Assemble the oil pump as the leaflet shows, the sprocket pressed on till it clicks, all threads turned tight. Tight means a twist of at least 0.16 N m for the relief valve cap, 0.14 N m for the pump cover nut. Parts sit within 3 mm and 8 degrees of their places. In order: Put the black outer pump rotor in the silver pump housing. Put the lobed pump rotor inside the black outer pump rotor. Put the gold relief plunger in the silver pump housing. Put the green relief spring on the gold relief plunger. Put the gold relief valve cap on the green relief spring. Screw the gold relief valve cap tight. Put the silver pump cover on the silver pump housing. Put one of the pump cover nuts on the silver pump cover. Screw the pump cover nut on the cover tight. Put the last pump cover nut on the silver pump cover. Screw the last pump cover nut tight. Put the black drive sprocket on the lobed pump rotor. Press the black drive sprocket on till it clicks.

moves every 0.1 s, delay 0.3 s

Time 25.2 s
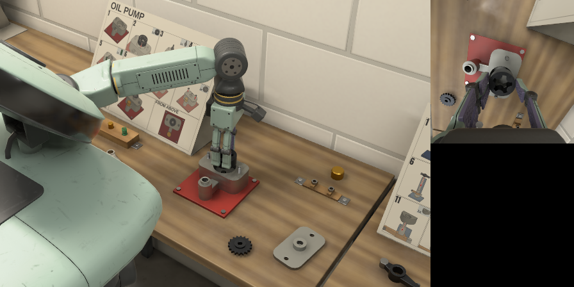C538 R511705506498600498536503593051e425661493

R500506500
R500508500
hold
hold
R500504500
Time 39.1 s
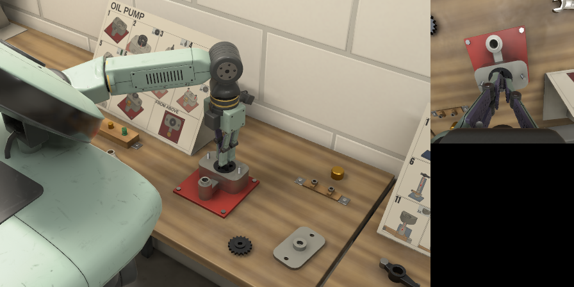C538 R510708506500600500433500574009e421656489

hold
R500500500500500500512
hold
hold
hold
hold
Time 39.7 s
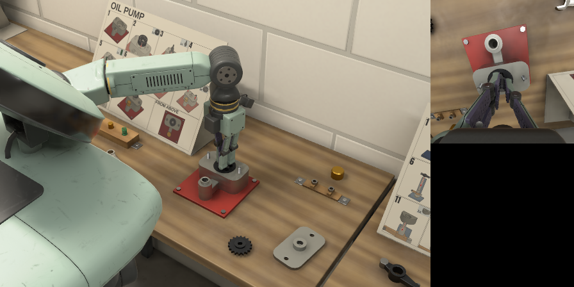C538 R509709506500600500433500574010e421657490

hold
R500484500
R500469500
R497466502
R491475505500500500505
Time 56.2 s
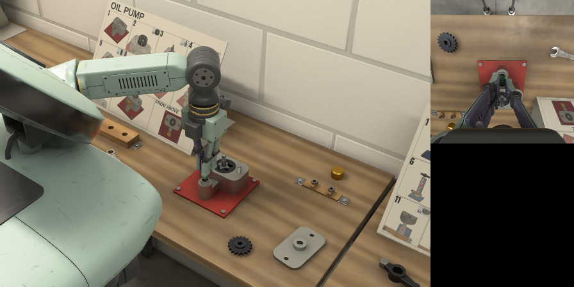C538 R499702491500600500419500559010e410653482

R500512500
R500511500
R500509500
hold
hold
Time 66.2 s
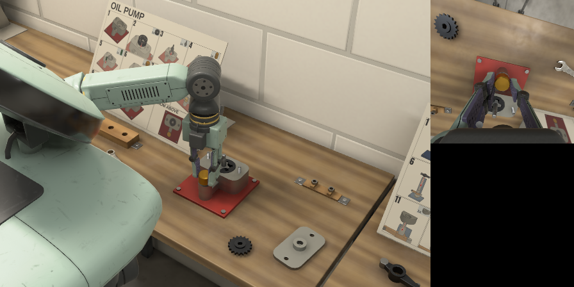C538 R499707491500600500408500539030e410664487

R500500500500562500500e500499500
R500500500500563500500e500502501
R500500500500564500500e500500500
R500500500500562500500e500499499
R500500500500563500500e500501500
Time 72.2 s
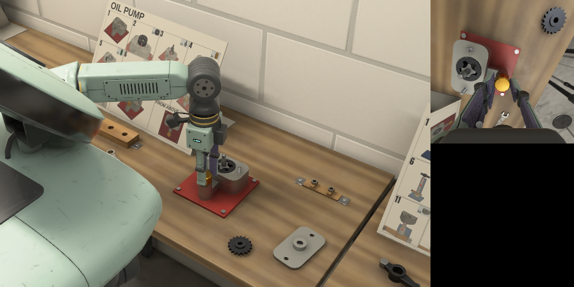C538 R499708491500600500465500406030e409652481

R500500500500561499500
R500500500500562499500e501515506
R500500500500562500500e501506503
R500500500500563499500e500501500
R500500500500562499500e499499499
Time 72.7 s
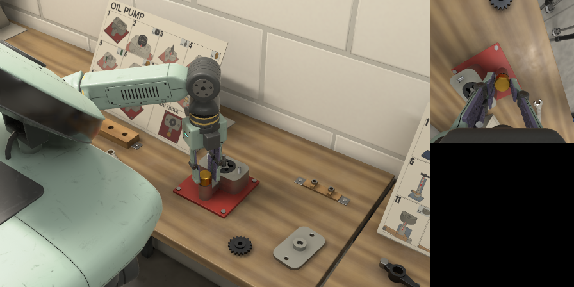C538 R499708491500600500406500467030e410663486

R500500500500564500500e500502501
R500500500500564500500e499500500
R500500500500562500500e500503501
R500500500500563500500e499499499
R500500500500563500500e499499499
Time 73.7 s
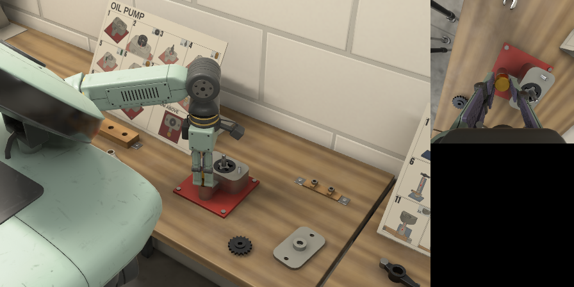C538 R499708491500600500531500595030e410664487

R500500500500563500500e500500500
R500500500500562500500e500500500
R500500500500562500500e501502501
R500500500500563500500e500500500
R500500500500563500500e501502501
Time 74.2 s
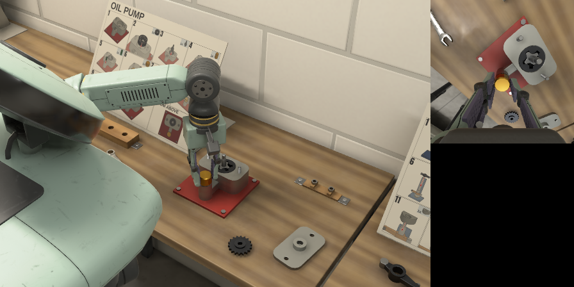C538 R499708491500600500599500515030e410665487

R500500500500563500500e501499500
R500500500500562500500e502507503
R500500500500558500500
R500500500500538500500
R500500500500516500510
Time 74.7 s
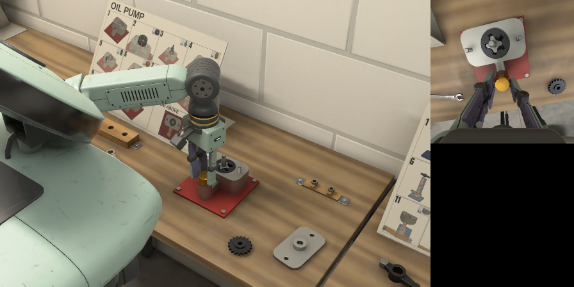C538 R499708491500600500558500418030e410665487

R500500500500503500509
hold
hold
R500500500500496500500
R500500500500476500500
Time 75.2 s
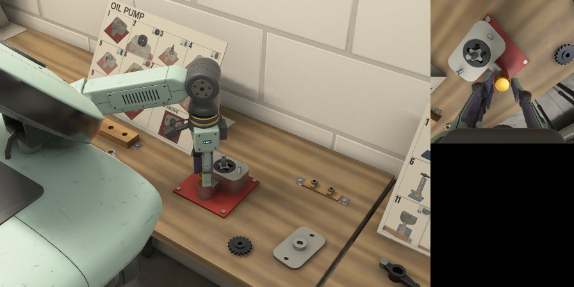C538 R499708491500600500516500401039e411670489

R500500500500454500500e495478491
R500500500500442500500
R500499500500439500500
R500500500500439500500e497470485
R500500500500439500500e498483491
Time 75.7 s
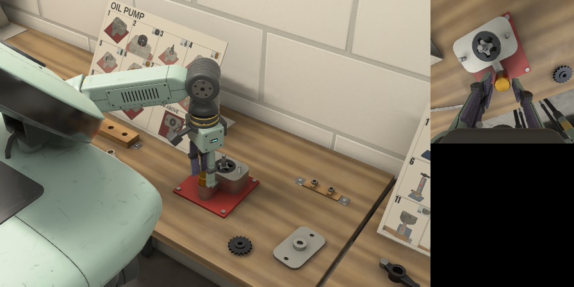C538 R499708491500600500556500417039e410666488

R500500500500439500500e499497498
R500500500500439499500e499502500
R500500501500439500500e499502501
R499499500500439500500e500497498
R500500500500440500500e500499500
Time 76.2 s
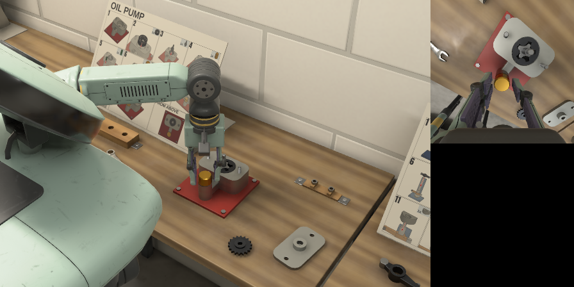C538 R499708491500600500600500510039e409656483

R500500500500440500500e500502501
R500500500500439500500e500500500
R500500500500440500500e500501500
R500500500500439500500e499497498
R500500500500439500500e500500500
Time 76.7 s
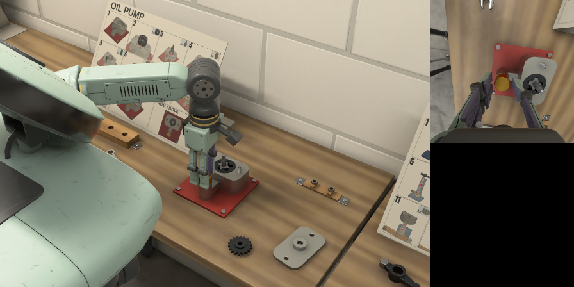C538 R499708491500600500548500588039e409656483

R500500500500438500500e500503502
R500500500500440500500e500499500
R500500500500439500500e500500500
R500500500500439500500e500504502
R500500500500440500500e500500500
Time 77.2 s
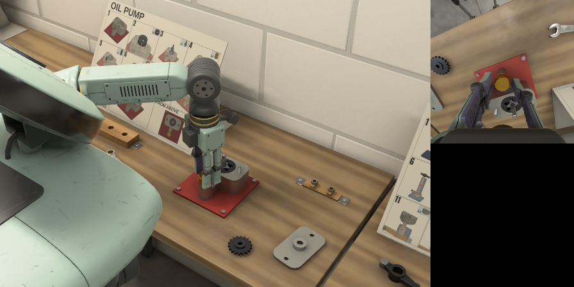C538 R499708491500600500446500584039e409656483

R500500500500439500500e500500500
R500500500500439500500e499497498
R500500500500439500500e500500500
R500500500500439500500e500498499
R500500500500441500500e500498499
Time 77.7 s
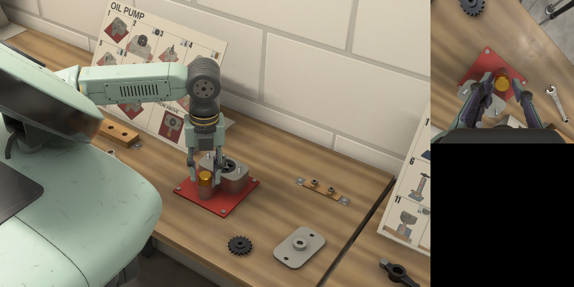C538 R499708491500600500402500481039e409656483

R500500500500454500500
R500500500500469500461e500492496
R500500499500485500500
R500500500
hold
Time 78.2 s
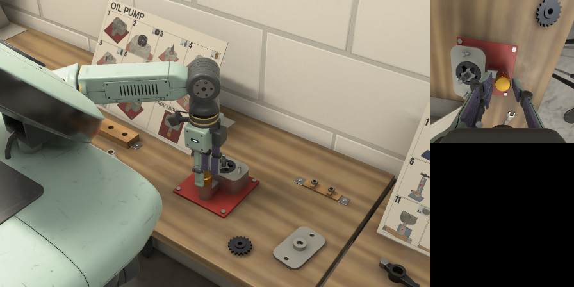C538 R499708491500600500457500410039e409654482

hold
hold
hold
hold
hold
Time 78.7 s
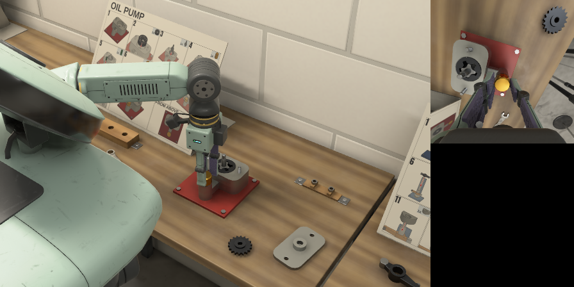C538 R499708491500600500465500406030e409653481

hold
R500500500500524500500
R500500500500549500500
R500500500500561500500
R500500500500563500500
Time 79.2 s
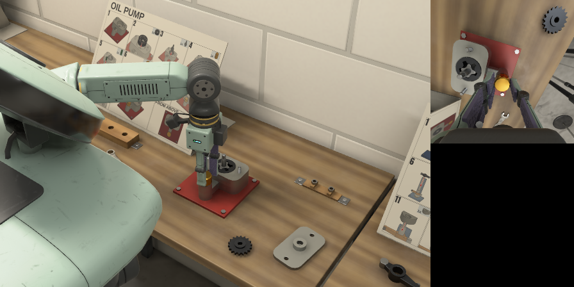C538 R499708491500600500463500407030e409653481

R500500500500563500500e502517508
R500500500500563500500e501509504
R500500500500563500500e500503501
R500500500500563500500e500499499
R500500500500562500500e500500500
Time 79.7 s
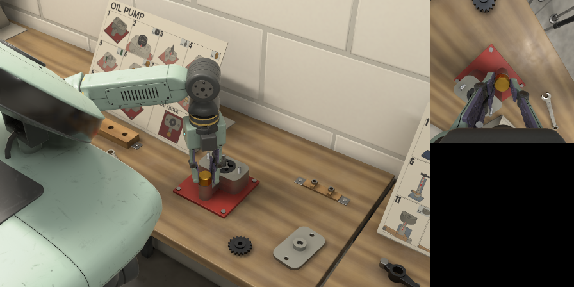C538 R499708491500600500401500489030e410664487

R500500500500563500500e500498499
R500500500500563500500e501501501
R500500500500563500500e500500500
R500500500500563500500e500500500
R500500500500563500500e501500500
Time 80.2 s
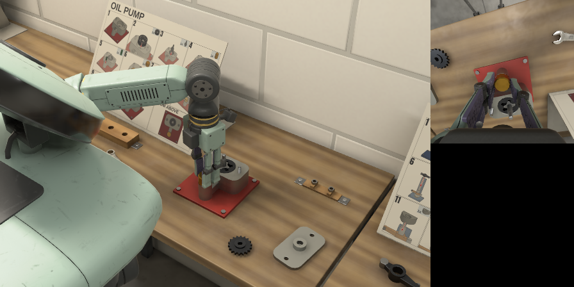C538 R499708491500600500445500584030e410665487

R500500500500562500500e500498499
R500500500500561500500e501502501
R500500500500563500500e500499500
R500500500500564500500e500501501
R500500500500564500500e500499500
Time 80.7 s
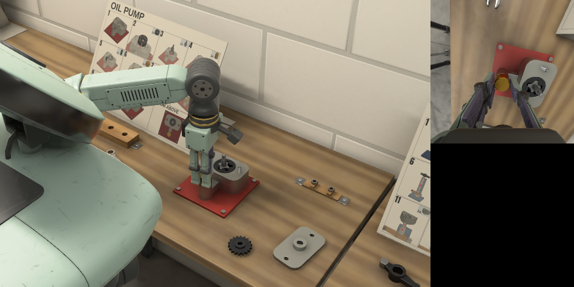C538 R499708491500600500550500587030e410665487

R500500500500563500500e500498499
R500500500500562500500e500501500
R500500500500563500500e499498499
R500500500500562500500e500502501
R500500500500562500500e499500500
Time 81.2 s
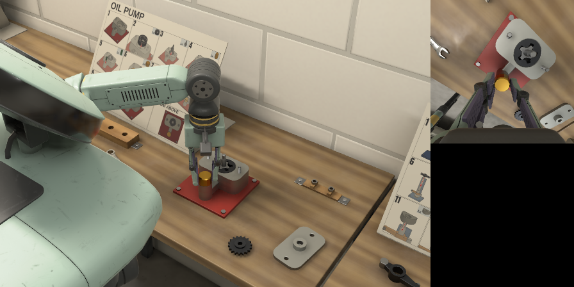C538 R499708491500600500600500504030e410665487

R500500500500562500500e502509504
R500500500500558500500
R500500500500538500500
R500500500500516499510
R500500500500503500509
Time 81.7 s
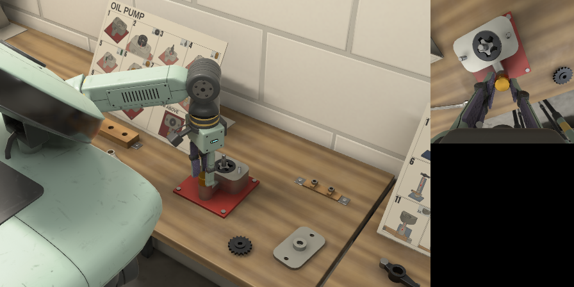C538 R499708491500600500539500408030e410666488

R500500500500500500500
hold
R500500500500496500500
R500500500500478500500e497488495
R500500500500458500500
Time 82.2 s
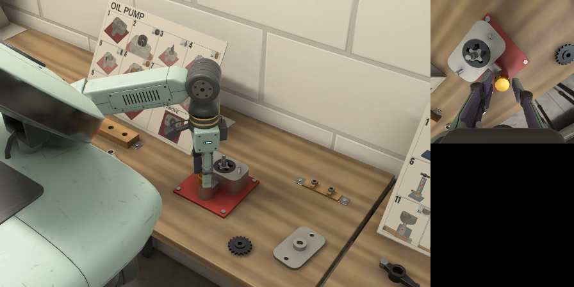C538 R499708491500600500516500401039e411670490

R500500500500447500500
R500500500500445500500
R500500500500445500500e496473487
R500499500500446499500
R500499500500446499500e498491495
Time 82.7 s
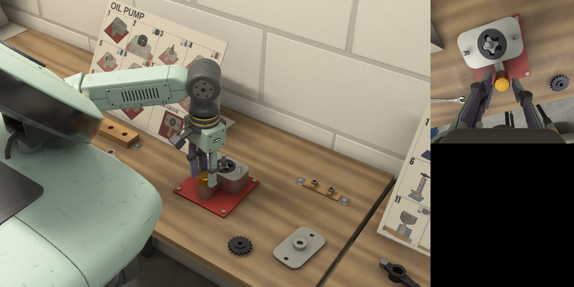C538 R499708491500600500568500426039e410664487

R500500500500446500500e499504502
R500501500500446500500e500503501
R500500500500448500500e500505502
R500499500500459500500
R500500501500472500461e500497499
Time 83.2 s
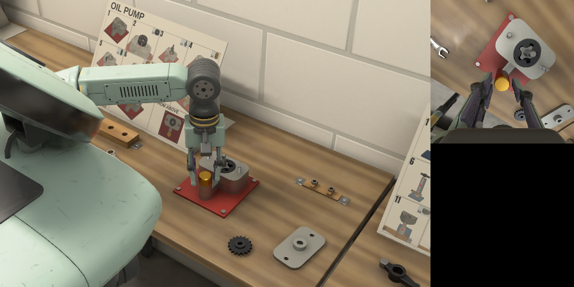C538 R499708491500600500599500514039e409656483

R500501500500485500500
R500500500
hold
hold
hold
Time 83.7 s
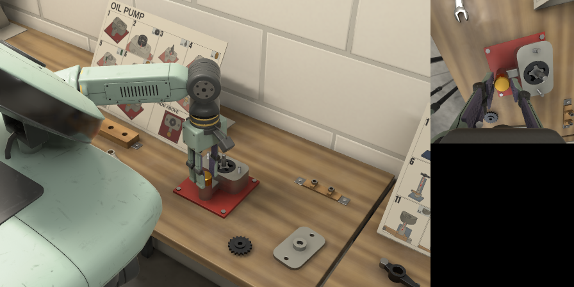C538 R499708491500600500577500564031e409656483

hold
hold
hold
hold
R500500500500522500500
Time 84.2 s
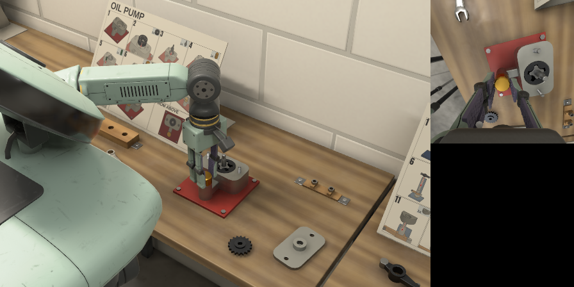C538 R499708491500600500577500564030e409656483

R500500500500544500500
R500500500500555500500
R500500500500555500500e502520509
R500500501500555500500e501507503
R500500501500555500500e501505502
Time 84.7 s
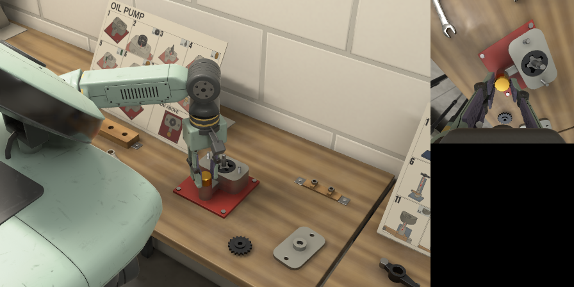C538 R499708491500600500595500530030e409660485

R500500501500549500500e499498499
R500500501500542500500
R500500500500535500500e501507503
R500500501500530500500
R500500500500524500500e499498499
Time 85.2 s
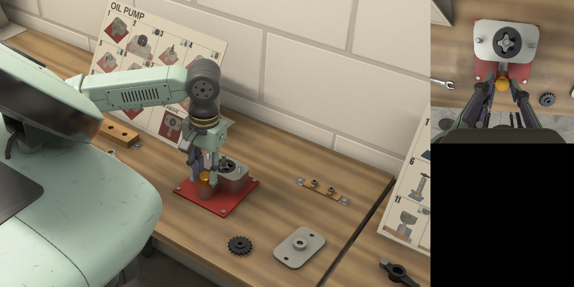C538 R499708491500600500581500442030e410665487

R500500500500519500500e499490496
R500500500500512500500
hold
hold
R500500500500501500510
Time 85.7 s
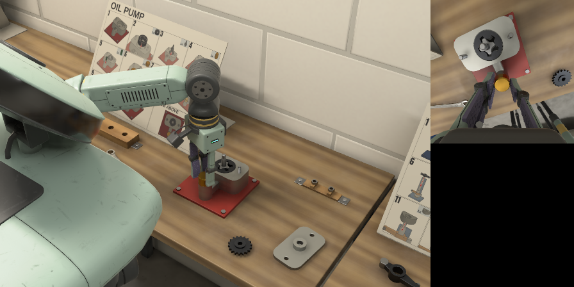C538 R499708491500600500550500413030e410666488

R500500500500501500509
hold
hold
hold
hold
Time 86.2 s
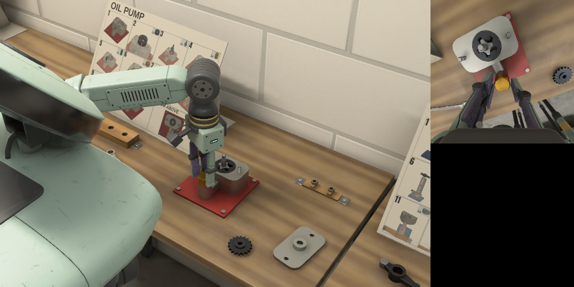C538 R499708491500600500548499412038e410666487

R500491500
R501483499e502488497
R507475495500500500503
R515476489500499500503
R528483479
R538494471500498500500
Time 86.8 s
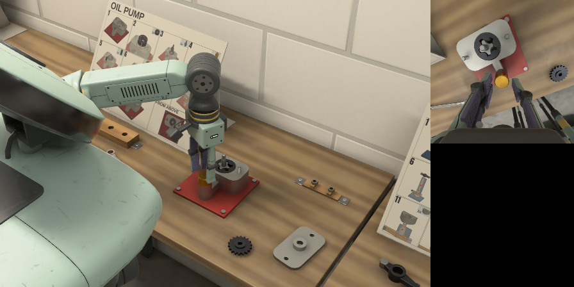C538 R499704491500600500548500412039e411663487

R544502467500497500500e543481509
R545507466500497500500e546485509
R544508467500498500500e550501515
R545509467500498499500e553505514
R544510467500497499500e552502509
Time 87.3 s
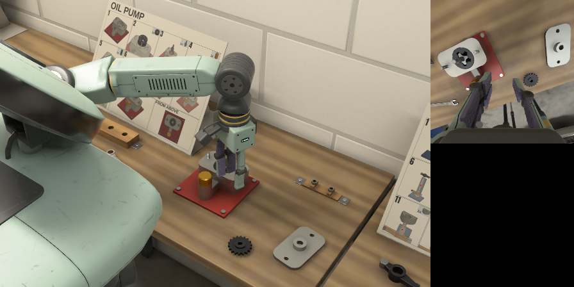C538 R516699478500600500550500414042e425654490

R542512468e553508507
R541514469500498499500e553512505
R538518472499498499500e546509501
R528520478
R518521486500499499500
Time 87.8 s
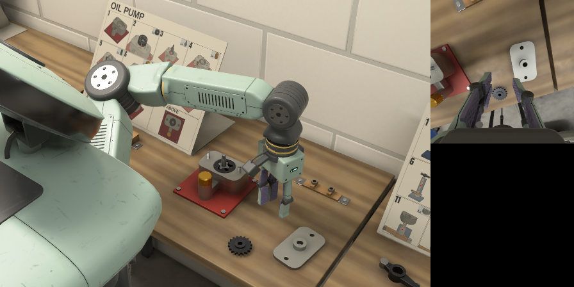C538 R538704461500600500554501416042e453654495

R508518494
R503513499
R500507500500500500500
hold
hold
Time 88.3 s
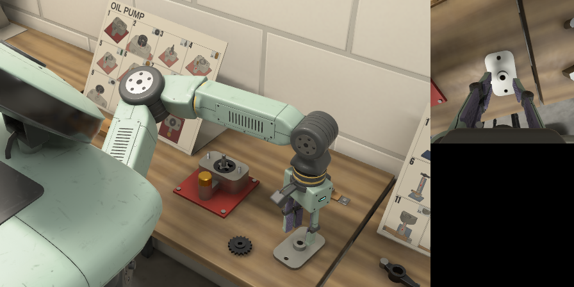C538 R549714452500600500556500417042e469658495

hold
hold
R500506500
R501512499
R501515499
R500512500
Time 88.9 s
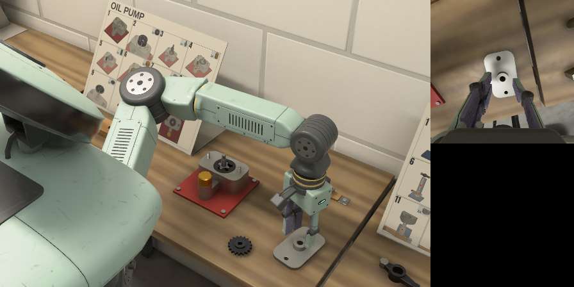C538 R549715452500600500556500417042e469659495

R499507500
hold
R500501500
R500500500500500500460
R500500500500500500460
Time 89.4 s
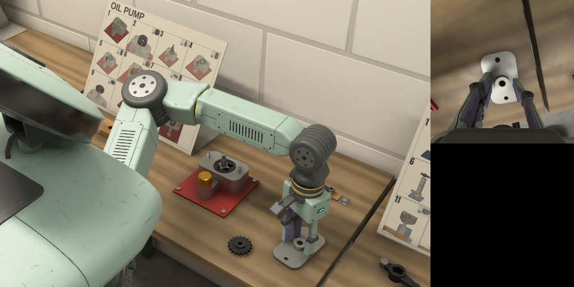C538 R549721452500600500556500417042e470661496

R500500500500500500460
R500500500500500500462
hold
hold
hold
hold
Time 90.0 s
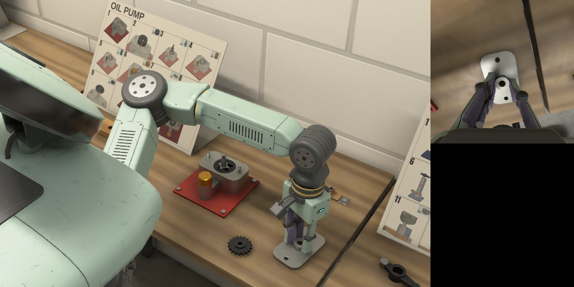C538 R549721452500600500556500417027e470661496

hold
hold
R500494501
R498486503500498500500
R492475511500490500500
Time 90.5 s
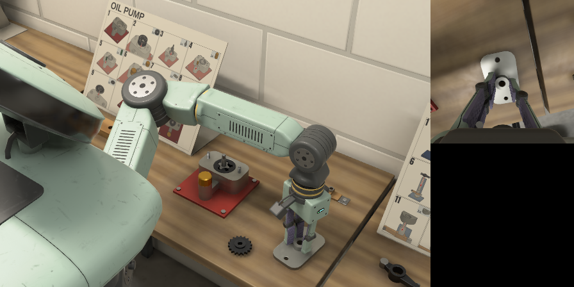C538 R549721452500600500556500417027e470661496

R484468520500481500500
R477466532500471500500e464490500
R472470538500465500500e461498502
R469475542500462500500
R468478542500462501500
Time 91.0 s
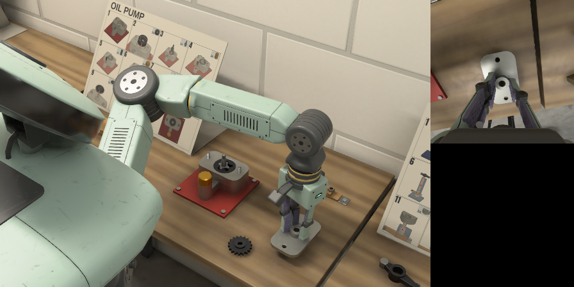C538 R546712456500600500566500425027e464657495

R468479543500461501500
R468479543500460500500
R468481543500460500500
R467482544500460500500e470499492
R467487544500460501500e474503494
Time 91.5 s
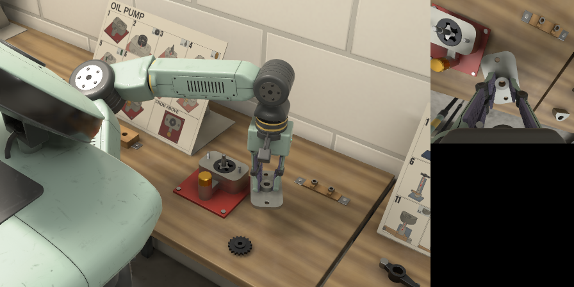C538 R532700475500600500597500475027e443653494

R469494542500462501500
R475505533501470501500
R483514523501479500500
R492517511501490500500
R498513504500496500500
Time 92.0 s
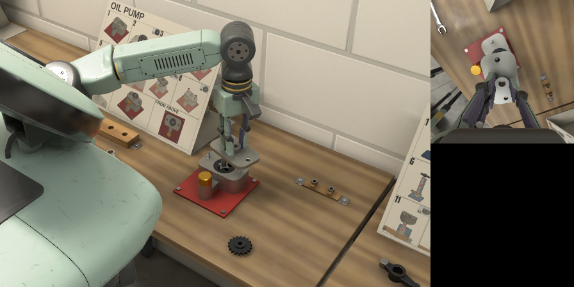C538 R514691500500600499586500550027e427651489

R500507500
hold
hold
hold
R501505499
